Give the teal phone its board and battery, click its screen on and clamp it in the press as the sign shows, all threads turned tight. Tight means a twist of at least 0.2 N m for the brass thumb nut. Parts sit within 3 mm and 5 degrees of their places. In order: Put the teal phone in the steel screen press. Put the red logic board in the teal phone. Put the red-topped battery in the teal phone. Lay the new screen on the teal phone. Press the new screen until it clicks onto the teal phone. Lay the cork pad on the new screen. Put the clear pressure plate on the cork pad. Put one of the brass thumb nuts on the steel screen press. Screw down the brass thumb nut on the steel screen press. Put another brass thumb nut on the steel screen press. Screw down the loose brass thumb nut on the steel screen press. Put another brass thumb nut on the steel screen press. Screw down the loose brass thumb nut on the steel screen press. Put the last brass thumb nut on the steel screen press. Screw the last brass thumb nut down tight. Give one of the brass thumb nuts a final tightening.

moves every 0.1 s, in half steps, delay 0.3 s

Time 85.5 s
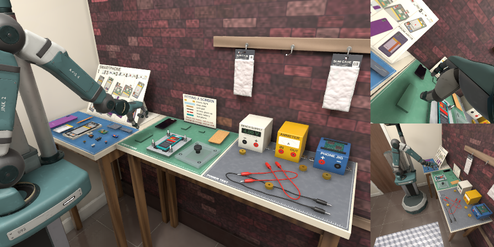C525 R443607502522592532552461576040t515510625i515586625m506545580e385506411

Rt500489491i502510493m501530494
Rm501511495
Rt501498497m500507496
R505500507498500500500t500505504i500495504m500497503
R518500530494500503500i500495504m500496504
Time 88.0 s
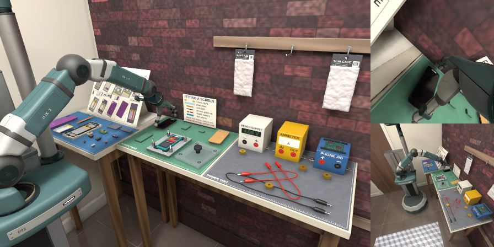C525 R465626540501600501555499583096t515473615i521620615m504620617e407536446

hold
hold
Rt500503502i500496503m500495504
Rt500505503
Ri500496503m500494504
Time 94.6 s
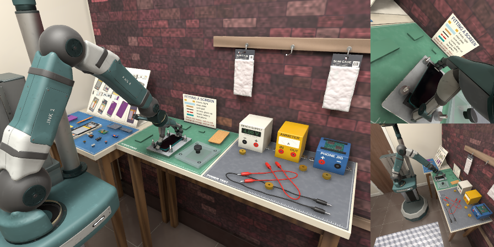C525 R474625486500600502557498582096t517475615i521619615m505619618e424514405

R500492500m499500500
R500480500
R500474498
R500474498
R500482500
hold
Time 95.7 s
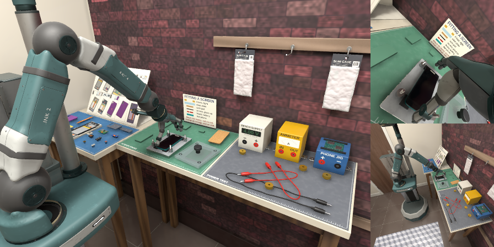C525 R474620486500600502557498582096t515474615i521620616m504621617e422512402

Rt500506503i500486503m500487502
Rt500513503m500488500
Ri500488500m500489500
Rt500509501i500495500m500495500
Rt500510500i500495500m500495500
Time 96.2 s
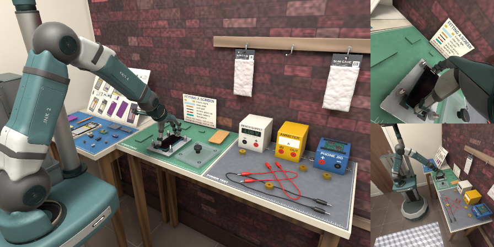C525 R474620486500600502557498582096t515487623i521598625m504600626e422512402

Rt500501500i500499500m500499500
Rt500501500i500497500m500498500
Ri500499500
Rt500503500i500499500
Rm500498500
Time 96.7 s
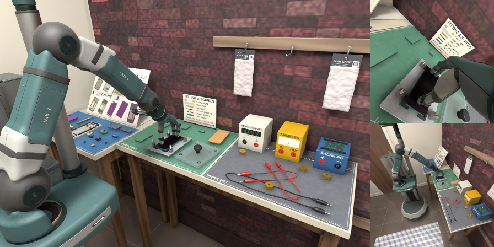C525 R474620486500600502557498582074t515501625i521590625m504591626e422512402

Rt500503500
Rt500501500i500498500
Rt500501500
Ri500499500
Rt500502500i500499500m500499500
R498506498498500502500t500501500i499500500
R496512497498502502500i500501500m500500499
R496510497m500501500
hold
Ri500501500
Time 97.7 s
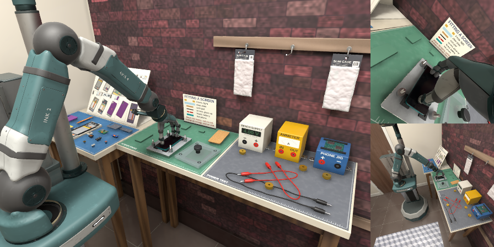C525 R473621486500600501557499582067t515505625i521587625m504588626e422512403

hold
R498506500t500500499
R498512500
R498520500
R498528498
R498534498
R498534498
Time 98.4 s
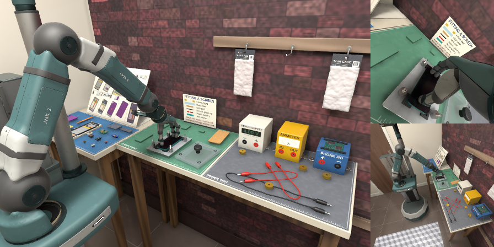C525 R473621486500600502557499582069t515504624i521588625m504588625e422513403

Rt500502501
R498534498
hold
R497532496
R497516496t501503501m501502502
R497496496t501504501
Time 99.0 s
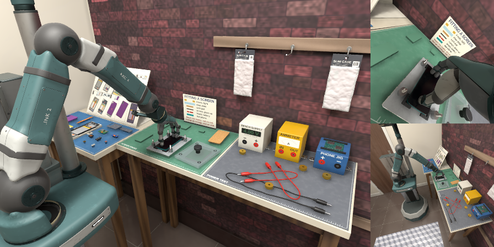C525 R473622486500600502557499582069t515503624i521588625m504588625e423513404

R498478498502500498500
R496462499507500495500t500501500
R496458497517500490500t500499499m500499499
R497464496524500485500m499499499
R497468496528500482500t500498500
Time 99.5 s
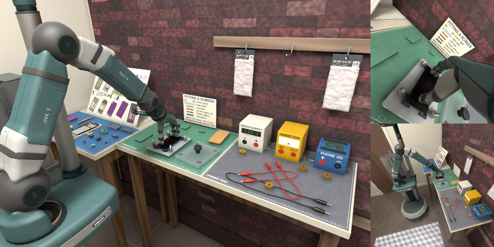C525 R473618485501600503557497582067t516507625i521589625m505590626e420511400

R497470496528500480500
R495472495528500480500
R497474496526500482500
R498484498515500490500
hold
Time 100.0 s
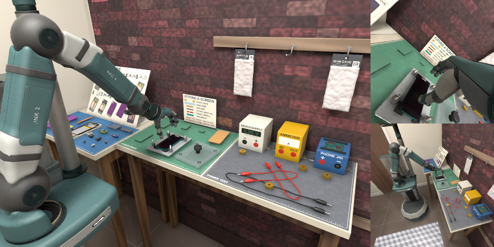C525 R473609485515596524555472579069t515505625i521589625m504589626e416508395

hold
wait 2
B501500500
B507500500
B520500500
B535500500
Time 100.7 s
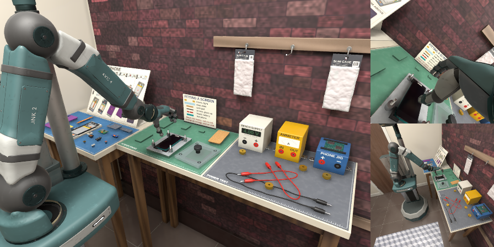C525 R473607485521592532553462576069t515505625i521589625m504589625e415507392

B548500500
B556500500
B562500501
B563500501
B560500500
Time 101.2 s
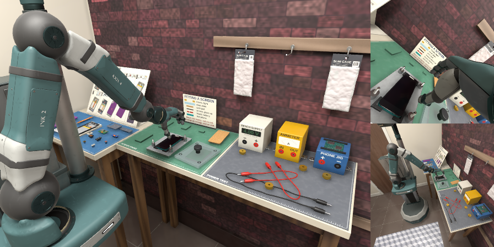C525 R483607478521592532553462576069t515505625i521589625m504589625e426507385

B553500500
B544500500
B532500500
B517500500
hold
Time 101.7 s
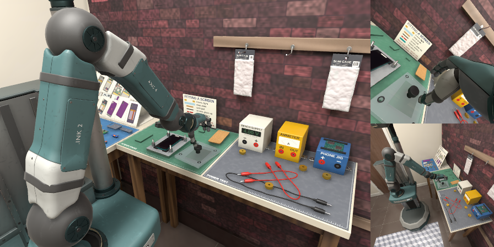C525 R508606460520592532553462576069t515505625i521589625m504589625e451507367

hold
hold
hold
hold
R506500501t500498500i500502500m500502500
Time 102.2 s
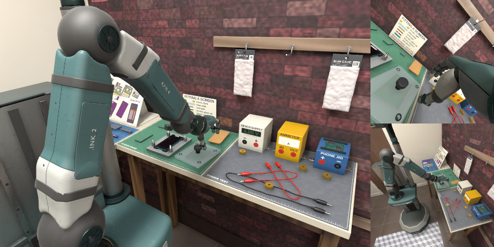C525 R515607455521592532553462576069t515505625i521589625m504589625e458507362

R513500522496498503500t500487500i500513500m500514500
R521502550493496505500t500478495i500525494m500525495
R528502575489494508500t500476492i500524491m500520495
R534502588487494508500t498484492m500516493
R537500594485494508500t498491495i500507496
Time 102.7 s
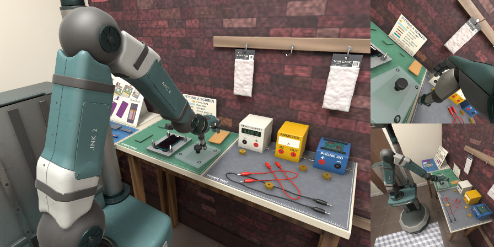C525 R516606457520593532553463576078t515500625i521594626m504593626e459507363

R537502596485494508500t497496497
R534510592485494508500t501499498
R533524584483496508500t502500499
R527544569483496510500
R521558552483498510500
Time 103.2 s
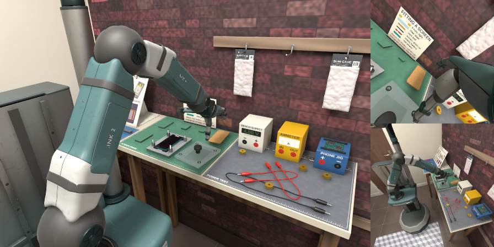C525 R523607480512597520551477583096t513476617i521618617m504618618e467516379

R517558534485498510500
R513546522489498508500
R508528511
R504510501
hold
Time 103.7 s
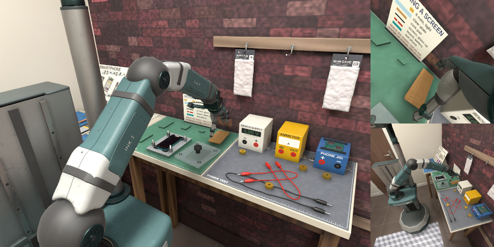C525 R528619497502600503550497587096t515476616i521618617m504618618e476537397

hold
hold
hold
R505500495
R507502495500500500500
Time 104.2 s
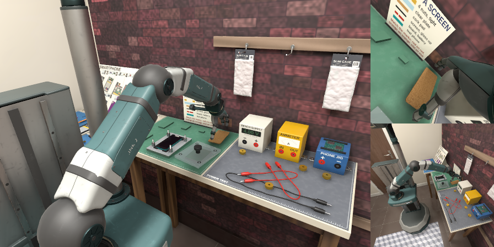C525 R528621498502600502549498587096t515476616i521618617m504618618e476538398

hold
R506500497
hold
hold
R504518497
R502532500
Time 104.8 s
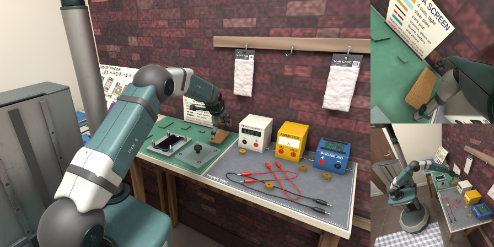C525 R529621498502600501550498587096t515476616i521618617m504618618e476538398

R502536500
R502528500
R504518497
R504510497
hold
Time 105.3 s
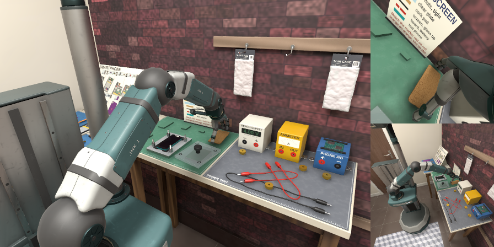C525 R529627498502600501549498587096t515476616i521618617m504618618e477540399

R504502497
Rt500502501i500494503m500495503
Rt500505503
Ri500495503m500495503
Ri500497502m500496503
Rt500500499i500501500m500501500
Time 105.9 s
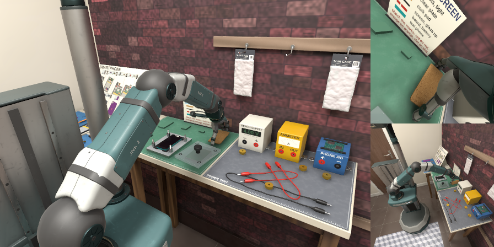C525 R529629498502600501549498587096t515476616i521617618m504617619e477541400

Rt500500499
Rt500501501i500498501m500499500
Rt500502502i500498501
hold
hold
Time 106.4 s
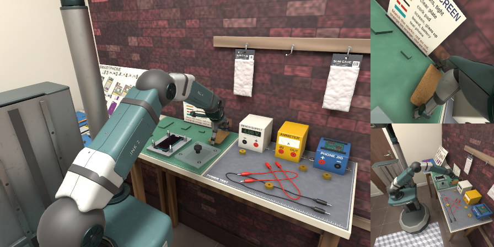C525 R529629498502600502549498587096t515479617i521614620m504614621e477541400

Rt500504501i500497501m500498501
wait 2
R503494496t500502501m500497501
R503484496
R504470497
R503460496
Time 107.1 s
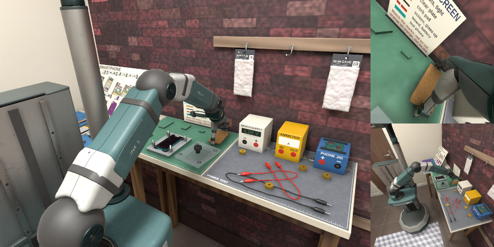C525 R529629498502600502549498587096t515481619i521613620m504613622e477541400

R500452482
R495450464500502502500
R488462441
R484482423500504500500
R482496414
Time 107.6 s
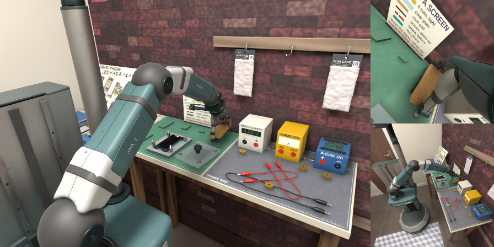C525 R528618495501600502550498587096t515480619i521613620m504612622e475534395

R482500412498504502500
R482500412498506502500
R482500412i500496502m500499501
R480502412500504500500
R482502414500506500500
